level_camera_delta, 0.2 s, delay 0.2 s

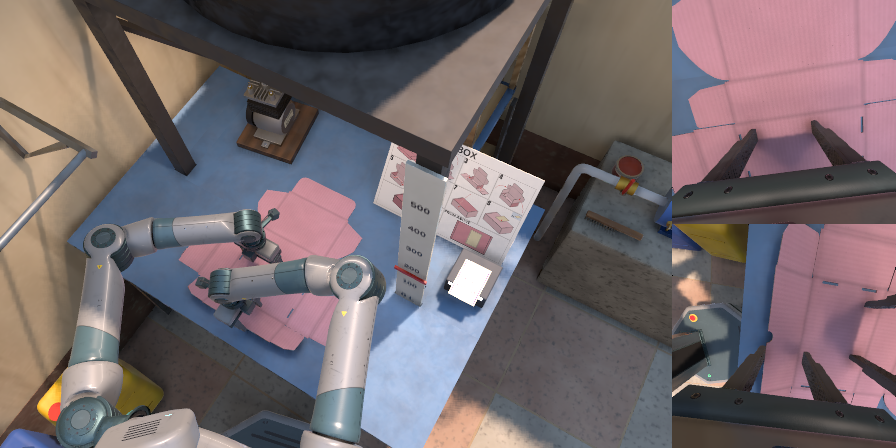R -341 1502 469, 2 100 3, 51 -4 86, 68. L -310 1533 633, 0 100 1, 85 0 -52, 99. Base. Camera 1548, -6 89 44, 100 7 0

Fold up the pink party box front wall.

R494512492503501499496 L499516498499501501501 B500500500
